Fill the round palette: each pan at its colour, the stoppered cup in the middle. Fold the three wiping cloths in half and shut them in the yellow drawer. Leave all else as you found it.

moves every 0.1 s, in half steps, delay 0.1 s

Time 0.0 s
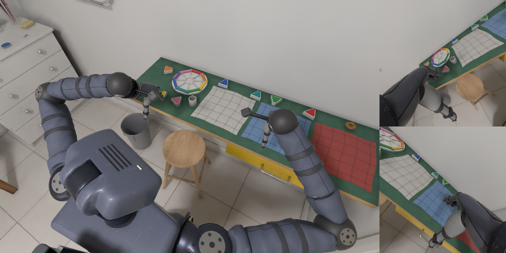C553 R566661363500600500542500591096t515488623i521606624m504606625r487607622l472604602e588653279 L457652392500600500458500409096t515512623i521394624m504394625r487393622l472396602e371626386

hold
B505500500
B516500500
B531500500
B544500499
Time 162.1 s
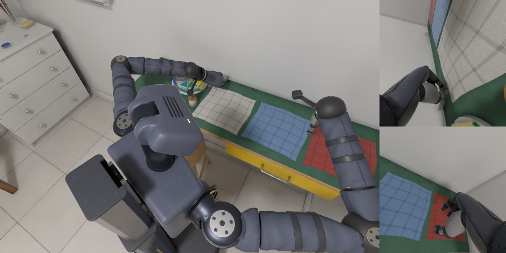C553 R609660367500600499574500567026t515519625i515575626m507544574r490540566l479539560e597639274 L529698464524579556407503537000t515458624i516447625m506456569r490460561l479461556e418643445

L470586431491488506500t501494498i501506498r500499500
L467614425485488509500t501490496i502512495m500500499r500499499
L504504505500500500500t502488496i503516494m500500497r500499498l500499498
Lr500499497
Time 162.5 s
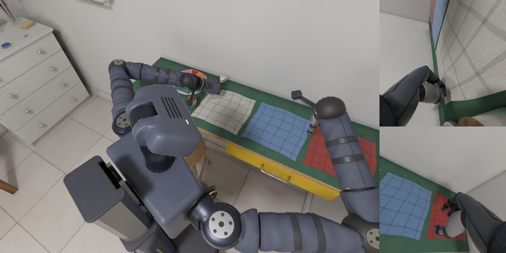C553 R608660366500600500574500567026t515519625i515575626m507544574r490540566l479539560e597639274 L526699458523576560405506529000t515456623i516445626m506456568r490459560l479460554e415646444

Lm500500497l500499498
Lm500499498r499499498
Lm500499498l500500499
Lt501491497i502513496l500500499
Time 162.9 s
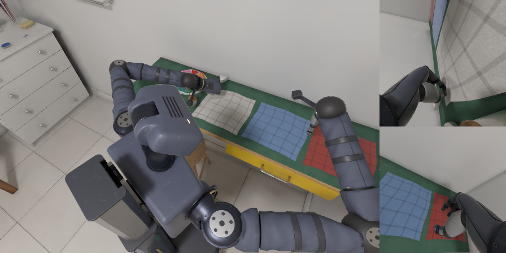C553 R609660367500600500574500567026t515519625i515575626m507544574r490540566l479539560e597639274 L527699458524576561405506529000t515456624i516446626m506456564r490458557l478458552e415647444

R501500503 L499506502t510487496i500499500m500502503
Lt530478489i498466502m499500530r500504512l500500501
R500500500 Lt543466477i502432490m497466559r499491548l501502525
L503508499t543459465i511422471m496409545r494443561l493477550
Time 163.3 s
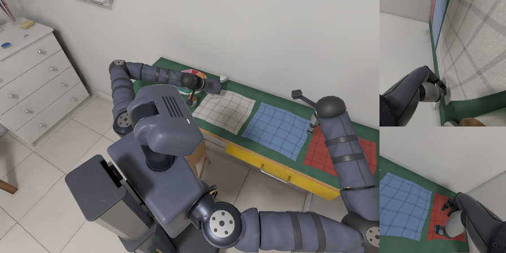C553 R609660367500600500574500567026t515519625i515575626m507544574r490540566l479539560e597639275 L527698459524576561405506529000t519451623i515437628m506459573r490459559l478458552e415646444

Lt524457458i509449473m497395504r492397526l481432540
Lt508475470i508475479m501430479r495415495l481421508
Lt499488485i503492491m502481488l486450487
R498498499 Lt499499498i503500500m502502501r500493494l497487492
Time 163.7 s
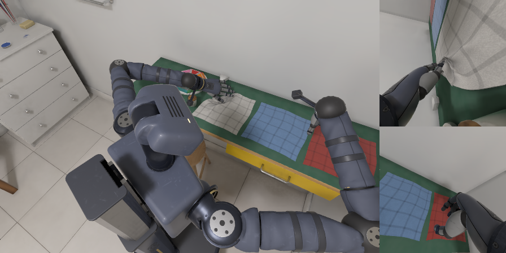C553 R609661367500600499574500567026t515519625i515575626m507544574r490540566l479539560e597639274 L527700459523577560405506529029t559401579i525360601m503353609r483369610l462399601e415647444

Lt498507508i502508508m501546520r501521512l500504503
L499500502t491515515i503516513m501593501r504574511l506536514
Lt482519516i502520515m501596455r507596472l516571495
R499500502 Lt479516512i501517510m500555439r506568441l518568463
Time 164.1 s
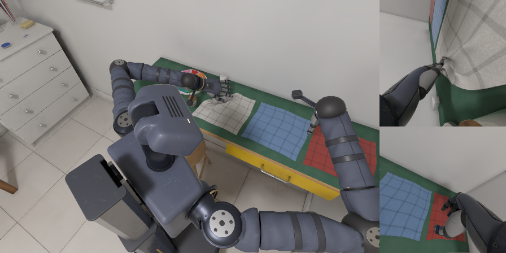C553 R609660367500600500574500567026t515519625i515575626m507544574r490540566l479539560e597639274 L527699459523576560405506530003t554405585i528369610m505405626r484395619l460396600e415647444

Lt485509505i501510505r503524452l504537452
R500500500 Lt493503499i501506502l506506469
Lt499502500i502505501m500499496r500499494
Lt500502500i502504500r500499495l501499496
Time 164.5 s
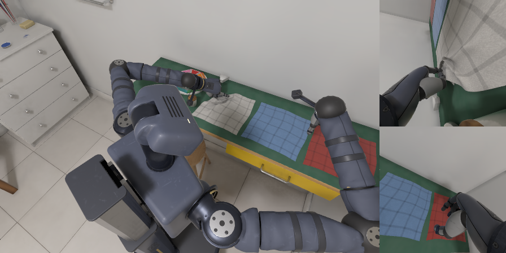C553 R609660367500600500574500567026t515519625i515575626m507544574r490540566l479539560e597639274 L527699459524576560405506530000t533420595i528386621m505460566r490463563l477463558e415647444

Lt500502500i502504500
Li502503498
R500500500 L499504502i502505499
Li502505500
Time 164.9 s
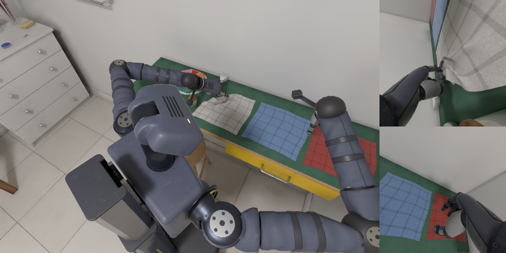C553 R609660367500600500574500567026t515519625i515575626m507544574r490540566l479539560e597639274 L527699459524576560405507530000t533422594i528387620m505459564r490462559l478462554e415647444

L500496500
L498486499i501505502
L500468500i501503502
L500450500i499501502
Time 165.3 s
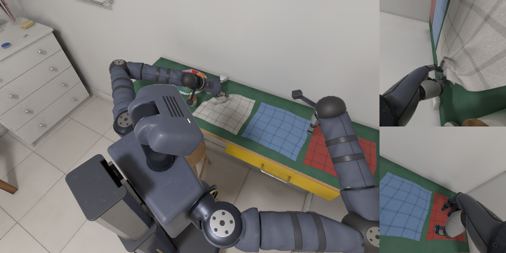C553 R609660367500600499574500567026t515519625i515575626m507544574r490540566l479539560e597639274 L527698459523577560405506529000t533422594i530391619m505459564r490462559l478462554e415646444

L500438500499498502500i499499501
L501434503496492502500i499498501
L501442506493486503500e509472501
L497462508491478504500
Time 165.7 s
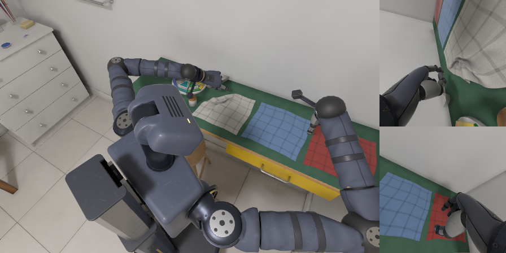C553 R609660367500600499574500567026t515519625i515575626m507544574r490540566l479539560e597639274 L527688459522577560404506528000t533422594i529391621m505459564r490462559l478462554e415642444

L496478510491474504500
L498488511489472502500
L498488511487472501500
L498488511487472501500
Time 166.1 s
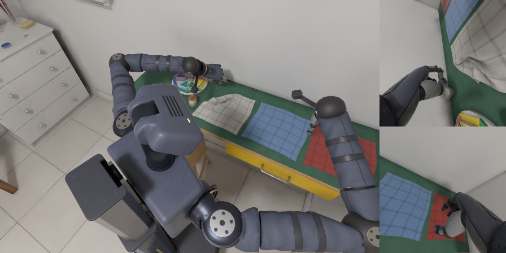C553 R609660367500600499574500567026t515519625i515575626m507544574r490540566l479539560e597639274 L526680461509582556401505509000t533422594i529390621m505459564r490462559l478462554e418639444

L495490511489472502500
L495490511487474501500
L497492512488472500500
L497494512488472500500
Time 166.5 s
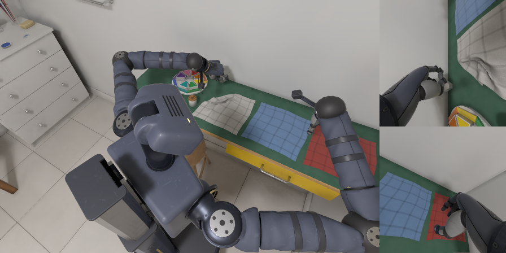C553 R609660367500600499574500567026t515519625i515575626m507544574r490540566l479539560e597639274 L525678463498587550401504490000t533422594i529390621m505459564r490462559l478462554e422637445

L495498511488472500500e516488501
L495500511489472498500e512488500
L495502511488472497500
L495506511488472497500
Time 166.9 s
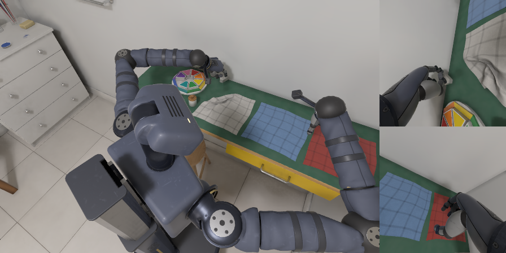C553 R609660367500600499574500567026t515519625i515575626m507544574r490540566l479539560e597639274 L523678465489591539406503467000t533422594i529390621m505459564r490462559l478462554e426635445

L495512511488472497500
L494514513489474495500
L493516512490474494500
L493518512490472494500
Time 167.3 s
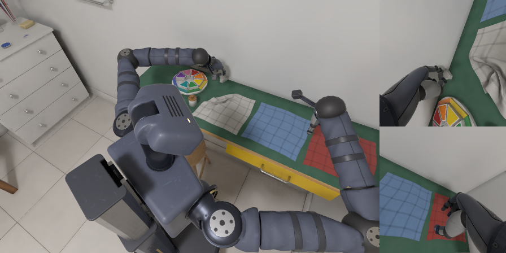C553 R609660367500600500574500567026t515519625i515575626m507544574r490540566l479539560e597639274 L522679467485594529413501450000t533422594i529390621m505459564r490462559l478462554e428635446

L493520512490472494500
L495520511490472494500
L493520512490472494500
L493520512491472492500
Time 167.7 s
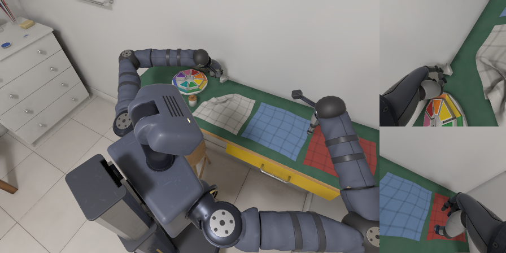C553 R609660367500600499574500567026t515519625i515575626m507544574r490540566l479539560e597639274 L521684470485597517427501431000t533422594i529390621m505459564r490462559l478462554e429637446

L494520510493472493500e502502501
L494520510493474493500e504498500
L495514508495480492500e502506501
L496512507496486495500e497506501
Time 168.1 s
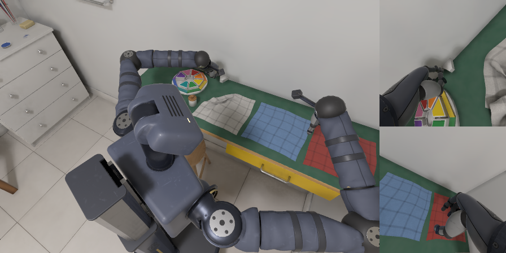C553 R609660367500600499574500567026t515519625i515575626m507544574r490540566l479539560e597639274 L519688471487599509441500419000t533422594i529390621m505459564r490462559l478462554e430637447

L496508502498492496500
hold
L500498500500498500500
hold
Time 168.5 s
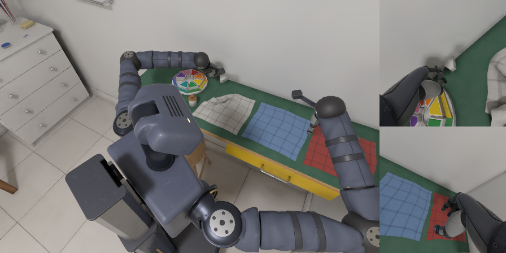C553 R609660367500600499574500567026t515519625i515575626m507544574r490540566l479539560e597639274 L519690472491599505449500414000t533422594i529390621m505459564r490462559l478462554e429638447

hold
L500504500
L501510498
L501516498
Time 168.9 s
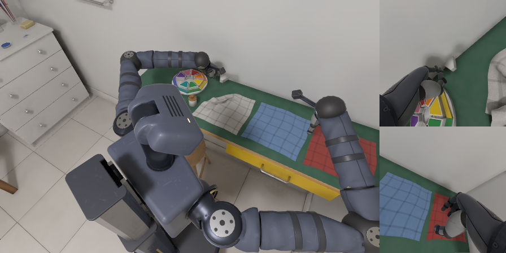C553 R609660367500600499574500567026t515519625i515575626m507544574r490540566l479539560e597639274 L519690473490599505450499414000t533422594i529390621m505459564r490462559l478462554e430638447

L501520498
L501522498
L501522498
L501520498
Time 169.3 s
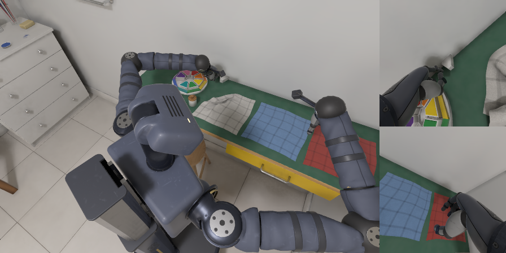C553 R609660367500600499574500567026t515519625i515575626m507544574r490540566l479539560e597639274 L519694472490599505450499414000t533422594i529390621m505459564r490462559l478462554e430640447

L501518498
L500512500
L500508500
hold
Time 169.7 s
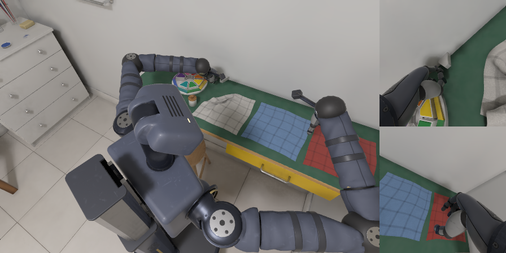C553 R609660367500600499574500567026t515519625i515575626m507544574r490540566l479539560e597639274 L519698472490599505450499414000t533422594i529390621m505459564r490462559l478462554e430641447

hold
hold
L501500498
L505500496
L509500494
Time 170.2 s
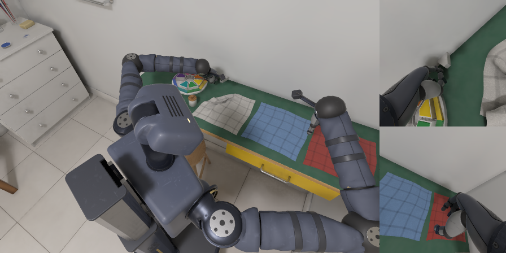C553 R609660367500600499574500567026t515519625i515575626m507544574r490540566l479539560e597639274 L519699472490599505450499414000t533422594i529390621m505459564r490462559l478462554e431641447

L511500490
L510500488
L510500488
L511500490
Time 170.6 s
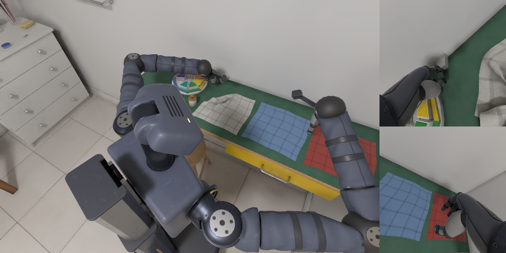C553 R609660367500600499574500567026t515519625i515575626m507544574r490540566l479539560e597639274 L521699470490599505450499414000t533422594i529390621m505459564r490462559l478462554e433641447

L511500490
L512500489
L510500488
L510500488
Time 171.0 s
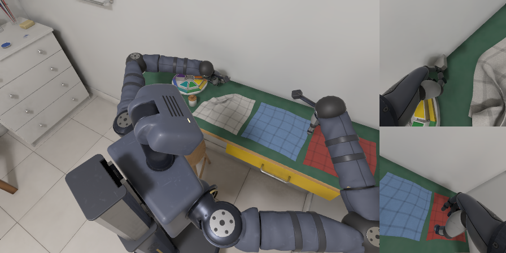C553 R609660367500600499574500567026t515519625i515575626m507544574r490540566l479539560e597639274 L524699468490599505450499414000t533422594i529390622m505459564r490462559l478462554e435641448

L512498489
L512498489
L509500489e510490499
L509500489
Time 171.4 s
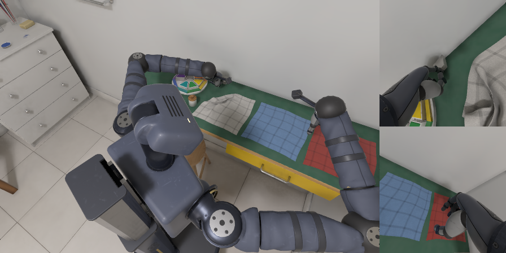C553 R609660367500600499574500567026t515519625i515575626m507544574r490540566l479539560e597639274 L526699465490599505450499414000t533422594i529390622m505459564r490462559l478462554e438641448

L509500489
L507500493
L505500496
Li500500499
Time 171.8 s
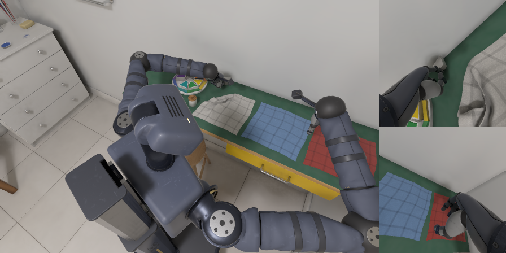C553 R609660367500600499574500567026t515519625i515575626m507544574r490540566l479539560e597639274 L528699463490599505450499414000t533422594i529390622m505459564r490462559l478462554e440640448

hold
Li500499499
Li500500501
Li500501501
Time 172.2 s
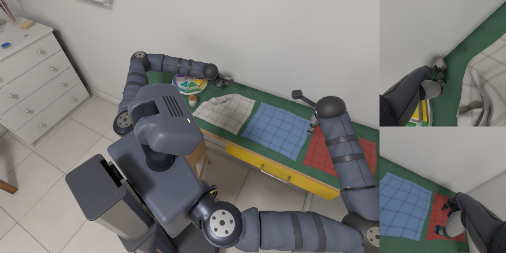C553 R609660367500600499574500567026t515519625i515575626m507544574r490540566l479539560e597639274 L528699463490599505450499414000t533422594i529391621m505459564r490462559l478462554e440640448

L495498504i500499500
L493498507
L490496512497500501500
L487496518
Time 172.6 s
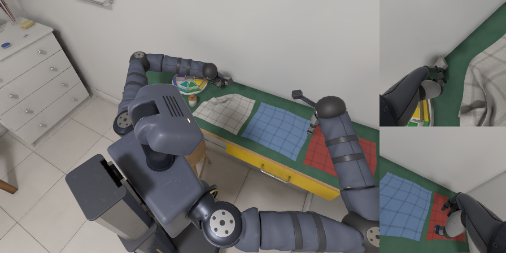C553 R609660367500600499574500567026t515519625i515575626m507544574r490540566l479539560e597639274 L528699464490599505450499414000t533422594i529390622m505459564r490462559l478462554e439640448

L484496521497500501500
L484496521498500503500
L486496522
L491498522499500502500
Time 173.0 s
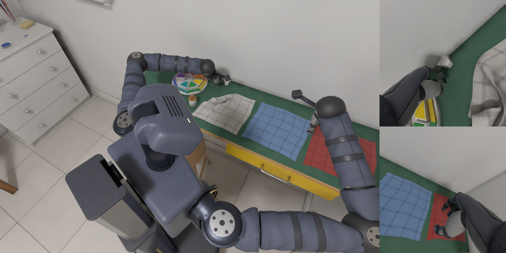C553 R609660367500600499574500567026t515519625i515575626m507544574r490540566l479539560e597639274 L524698468489599503450497414000t533422594i529390621m505459564r490462559l478462554e436640448

L492498523
L494500525
L498500525
L504500524
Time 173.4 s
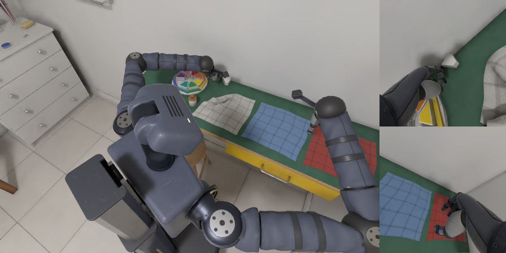C553 R609660367500600499574500567026t515519625i515575626m507544574r490540566l479539560e597639274 L522698474488599502450496414000t533422594i529390621m505459564r490462559l478462554e435641448

L510500521
L515500517
L522500507
L523500498
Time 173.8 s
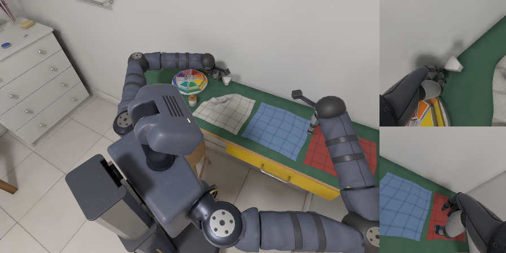C553 R609660367500600499574500567026t515519625i515575626m507544574r490540566l479539560e597639274 L524698478488599502450496414000t533422594i529390621m505459564r490462559l478462554e437641448

L518500495
L512500496
hold
L501498498
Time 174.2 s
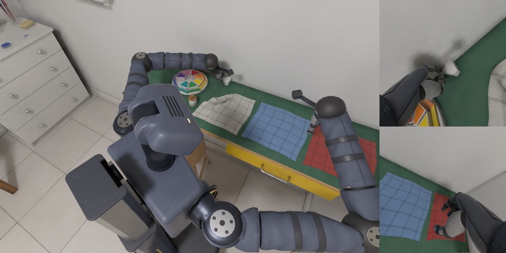C553 R609660367500600499574500567026t515519625i515575626m507544574r490540566l479539560e597639274 L528698477488599502450496414000t533422594i529390621m505459564r490462559l478462554e441641448

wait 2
L503500499
L505500496
L509500494e506492499
L511500493
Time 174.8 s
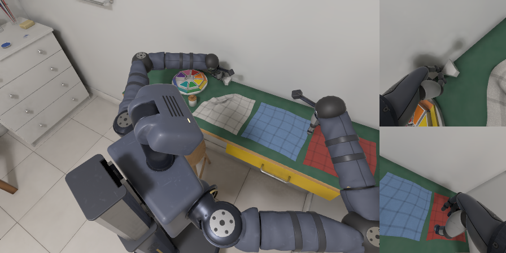C553 R609660367500600499574500567026t515519625i515575626m507544574r490540566l479539560e597639274 L529698476488599502450496414000t533422594i528390621m505459564r490462559l478462554e441641448

L514500492
L513502491
L513500491
L513500491
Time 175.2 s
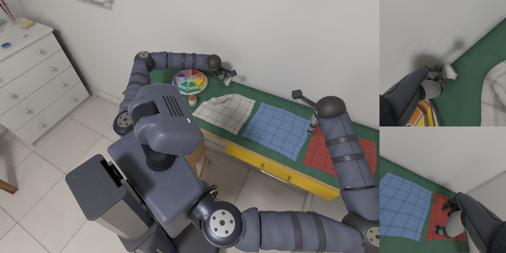C553 R609660367500600499574500567026t515519625i515575626m507544574r490540566l479539560e597639274 L532698475488599502450496414000t533422594i528390621m505459564r490462559l478462554e444640448

L511500490
L511500490i501501500
L510500488
L509498486
